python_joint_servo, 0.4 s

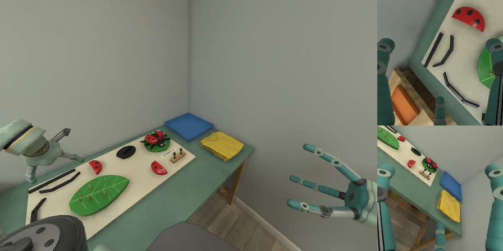R joints 33 53 -18 125 -81 57 -149, 426 -118 292, 23 97 -12, 96 -20 18, 142, tips 0 -82 147, 71 41 147, -71 41 147. L joints 74 128 -77 128 -145 91 -67, 164 683 196, 16 56 -81, 71 -64 -31, 142, tips 0 82 147, 71 -41 147, -71 -41 147. Torso joints 267. Base. Camera 102 43 584, 75 40 -53, 47 -88 0
right.servo_j([0.574, 0.917, -0.308, 2.189, -1.415, 1.003, -2.599])
right.gripper.move(0.142)
right.move_thumb(0.000, -0.082, 0.147)
right.move_index(0.071, 0.041, 0.147)
right.move_middle(-0.071, 0.041, 0.147)
left.servo_j([1.288, 2.233, -1.347, 2.233, -2.525, 1.587, -1.172])
left.gripper.move(0.142)
left.move_thumb(0.000, 0.082, 0.147)
left.move_index(0.071, -0.041, 0.147)
left.move_middle(-0.071, -0.041, 0.147)
torso.move(0.267)
base.move(0.000, 0.000, 0.000)

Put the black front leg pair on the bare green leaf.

right.servo_j([0.577, 0.917, -0.308, 2.189, -1.415, 1.004, -2.597])
left.servo_j([1.319, 2.258, -1.390, 2.231, -2.541, 1.606, -1.163])
